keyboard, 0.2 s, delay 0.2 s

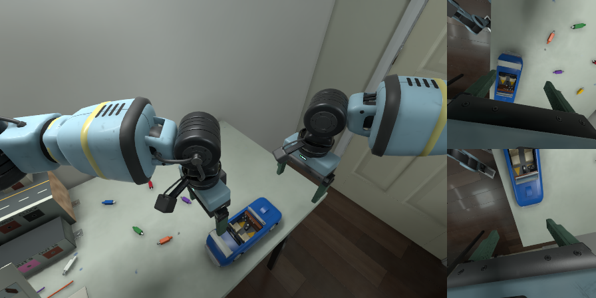R 189 405 320, 0 100 1, -61 -1 80, 100. L -38 407 242, 0 100 1, -60 0 80, 100. Base. Head 0 42. Camera 574, 0 67 74, 100 0 0

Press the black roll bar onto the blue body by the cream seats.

L> x1
